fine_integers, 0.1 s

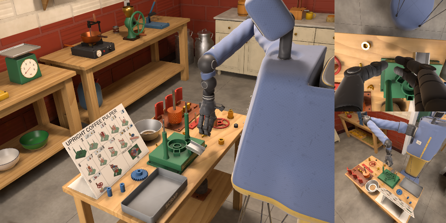R 462 -301 118, 0 5 -100, 5 100 5, 15, tips 0 -17 172, 15 21 175, -15 20 175. Base. Camera -177 1094 1057, 47 -75 -47, -86 -50 -6
46226,-30072,11806,725,31386,743,1505,0,-1712,17158,1517,2051,17477,-1517,2036,17480,0,0,0

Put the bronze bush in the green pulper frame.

44492,-34713,10577,722,31358,378,3934,0,-3185,17619,1517,2965,17790,-1517,3036,17823,-5,1,0
